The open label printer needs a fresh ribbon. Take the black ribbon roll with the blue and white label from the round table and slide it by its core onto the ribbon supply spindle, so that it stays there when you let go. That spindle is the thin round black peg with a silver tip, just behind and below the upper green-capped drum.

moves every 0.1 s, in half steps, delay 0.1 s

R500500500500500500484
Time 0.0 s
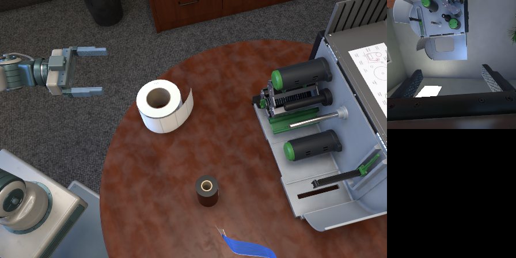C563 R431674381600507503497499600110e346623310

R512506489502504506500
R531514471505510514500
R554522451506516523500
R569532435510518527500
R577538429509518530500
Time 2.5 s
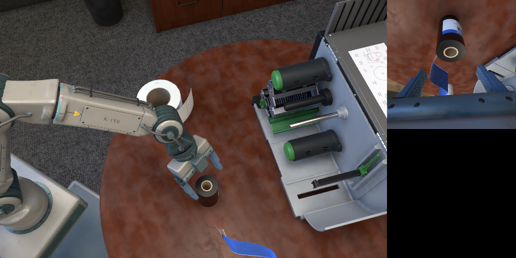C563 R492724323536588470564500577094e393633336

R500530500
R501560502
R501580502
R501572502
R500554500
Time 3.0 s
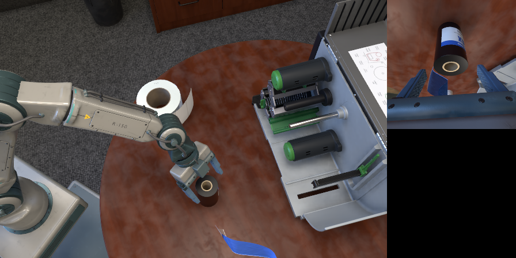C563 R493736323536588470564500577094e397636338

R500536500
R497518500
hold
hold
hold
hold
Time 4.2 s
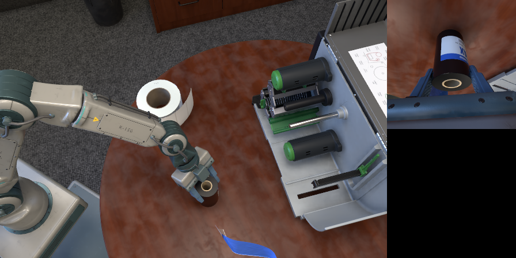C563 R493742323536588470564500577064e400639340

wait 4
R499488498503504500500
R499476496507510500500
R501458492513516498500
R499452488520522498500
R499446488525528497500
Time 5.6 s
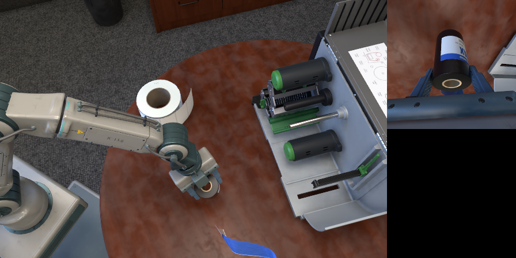C563 R493727320529594485585482550064e396634329

R503464500528532502500
R505468504528530502500
R505472506528530502500
R504474509528530502500
R504476512528530502500
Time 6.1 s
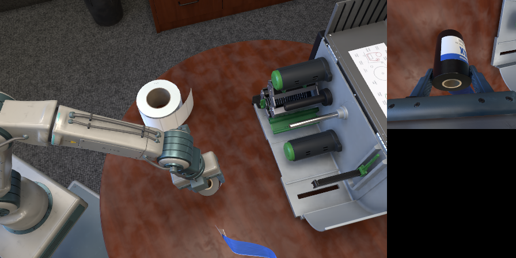C563 R494719321526596502594474520064e395633325

R505480514530530503500
R505484516530530503500
R507486517530528503500
R507486520530528503500
R507488520531528505500
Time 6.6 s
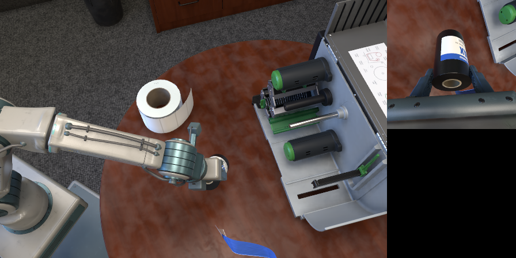C563 R495714324526595519596476488064e396634322

R506490523531528505500
R508494524531528505500
R506496525529528506500
R506496525529528506500
R507496527531528505500
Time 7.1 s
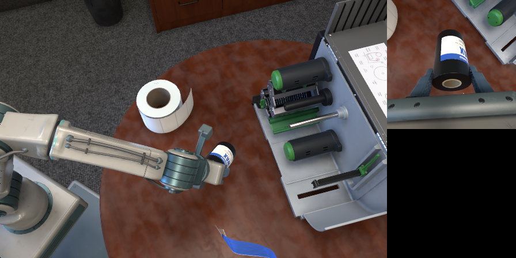C563 R497713330529589536591487460064e397634320

R508496529532528507500
R508498529532526507500
R509500530532526507500
R508502529532526507500
R508502529533526508500
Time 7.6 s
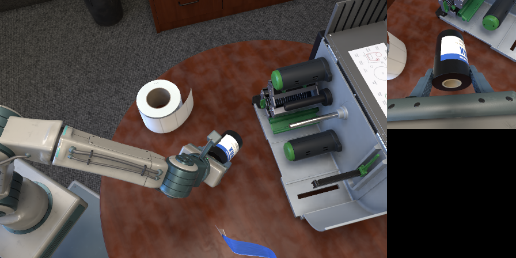C563 R500713338535579551578506438064e398635319

R508502531531526509500
R509500533531526509500
R510500535530526508500
R512500533533524508500
R512502531533524508500
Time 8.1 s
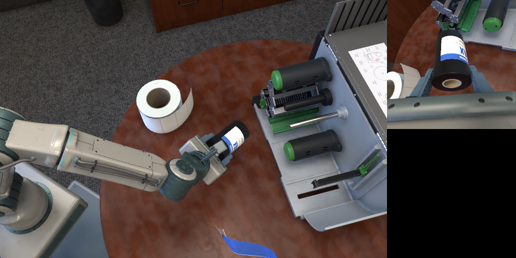C563 R502714346542566562561530426064e399635318

R512500531533524508500
R512500533531524509500
R513500535533524511500
R513502532533524511500
R515500531533524511500
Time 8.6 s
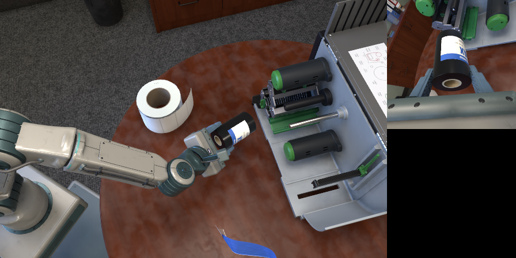C563 R506715354551552568540556427064e402637317

R515498531533522511500
R515496531534522510500
R516498528534522510500
R516498528533522511500
R517496527534522513500
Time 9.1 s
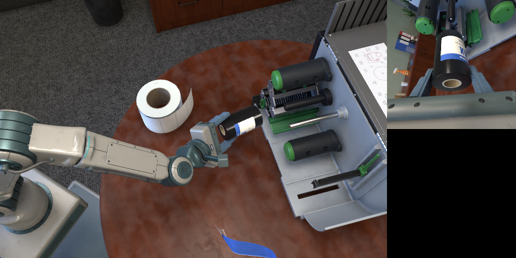C563 R510715362561538570520578441064e405639318

R517494527534522513500
R518494524534520513500
R519494523533520511500
R518494519529516509500
R515494514521514509500
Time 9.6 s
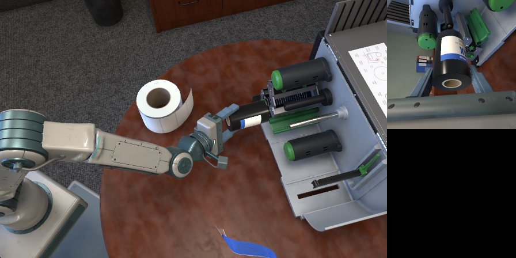C563 R515715368570526566500593464064e408641320

R507496507514508505500
hold
hold
hold
hold
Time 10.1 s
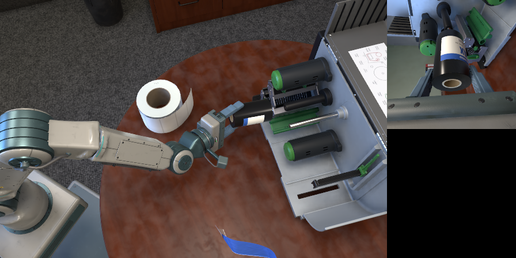C563 R517715370573522564493596474064e410642321

R500496500500500497500
R511498502
R531500502500498497500
R546502506
R548502505500498497500
R535500507
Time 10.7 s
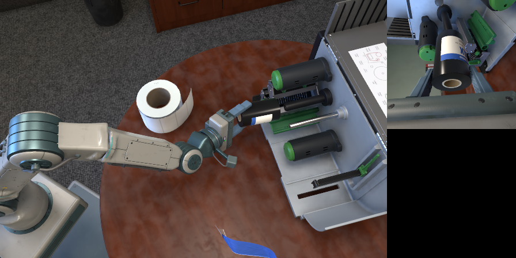C563 R524715371573522565494596474064e413645321

R522498504
R511496502
hold
R500496500
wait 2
R504498502
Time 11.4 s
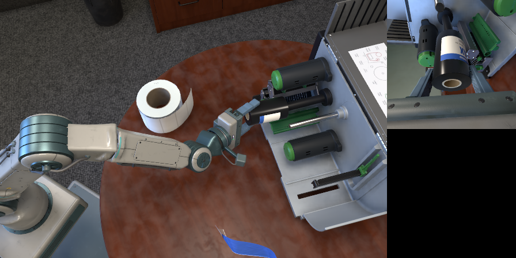C563 R528715372573522565495596474064e417649321

R511498505503500498500
R512500506
R510500503
R511500505500500497500
R511504505
